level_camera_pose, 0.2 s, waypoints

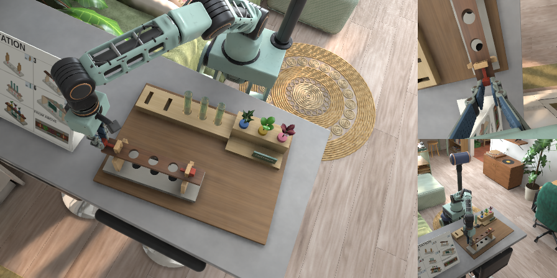R -218 825 389, 0 100 1, -30 1 -95, 17. Base. Camera 974, 9 89 44, 99 -10 0
R446706347500600501470501405017 B500500500

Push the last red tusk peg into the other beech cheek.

R448706346499600500470500405000
